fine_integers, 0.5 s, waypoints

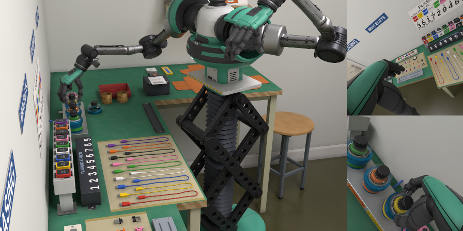R 525 -351 902, -1 -1 -100, 99 12 -1, 51, tips 15 14 125, 25 80 126, 7 80 125, -10 40 61, -21 40 55. L 236 476 1279, 0 0 -100, -100 0 0, 96, tips 15 12 123, 21 -106 124, 4 -106 125, -13 -107 122, -28 -104 102. Base. Camera 1032 1515 1634, -44 -81 -39, -88 48 0
52496,-35101,90241,-20852,-23473,145,5100,1542,1394,12456,2455,7951,12551,691,8036,12546,-953,4007,6062,-2054,3972,5457,23570,47619,127893,22218,-22188,-1,9600,1508,1200,12309,2108,-10568,12423,399,-10622,12529,-1252,-10687,12155,-2812,-10442,10219,0,0,0

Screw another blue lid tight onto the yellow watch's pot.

52586,-35216,90179,-30017,-9158,153,3613,1642,4294,11756,2267,6369,12328,620,6435,12195,-953,4007,5762,-2098,4070,5180,23602,47576,127905,22221,-22191,-8,9600,1508,1198,12309,2108,-10568,12423,399,-10622,12529,-1252,-10687,12155,-2812,-10442,10219,-8,-7,-4
